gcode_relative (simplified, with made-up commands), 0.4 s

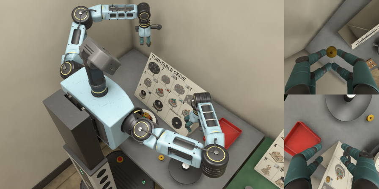R 363 -295 151, 0 0 -100, -71 70 0, 46, tips 19 -31 131, 19 31 131, -19 31 131, -19 -31 131. L 533 211 291, 7 5 -100, -72 -69 -8, 21, tips 19 18 130, 19 -19 130, -19 -6 126, -19 6 126. Base. Camera -288 -620 1310, 42 45 -79, 70 -71 -4

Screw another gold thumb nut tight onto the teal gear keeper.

T1 G91 G1 X-0.1 Y-0.5 Z-0.1 A0.0 B0.0 C0.0 S45.9
T2 G91 G1 X-75.9 Y-41.6 Z-18.4 A0.0 B-0.1 C6.0 S6.0
